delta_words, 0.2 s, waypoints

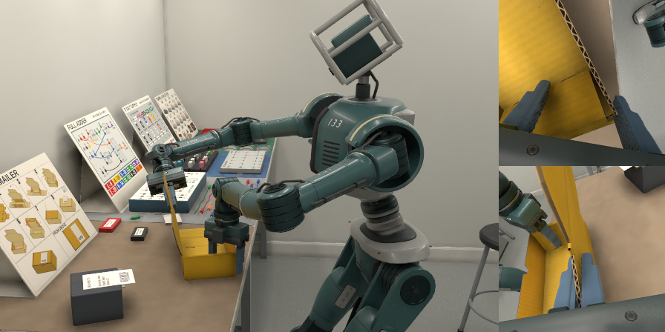R -222 510 1508, 25 48 -84, -96 20 -17, 2. L -62 624 1347, -3 100 0, 86 2 -50, 70. Base. Camera 656, 0 25 97, 100 0 0

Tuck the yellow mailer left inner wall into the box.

R right 2 down 10 tipaway 1 close 2 L left 14 down 2 near 9 tipnear 2 cw 16 tipleft 4 close 8 B500500500
